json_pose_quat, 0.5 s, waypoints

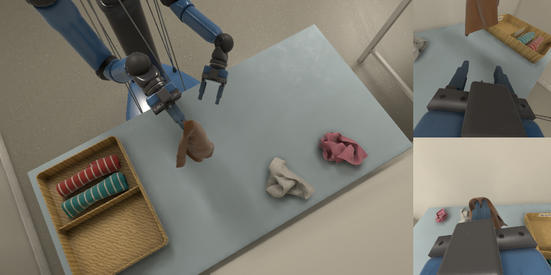R 593 -39 444, 95 16 -26, 17 -99 0, 2. L 446 117 180, 64 -67 -38, -73 -68 -2, 60. Base. Camera 932 -107 1318, -29 12 -95, 49 87 -4
{"right": {"position": [0.593, -0.039, 0.444], "rotation": [0.050, -0.790, -0.066, -0.608], "gripper": 0.002}, "left": {"position": [0.446, 0.117, 0.180], "rotation": [0.216, 0.760, -0.335, 0.514], "gripper": 0.060}, "base": [0.000, 0.000, 0.000]}

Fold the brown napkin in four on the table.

{"right": {"position": [0.610, -0.007, 0.445], "rotation": [-0.002, -0.793, 0.001, -0.609]}, "left": {"position": [0.458, 0.097, 0.197], "rotation": [0.196, 0.751, -0.287, 0.561]}}
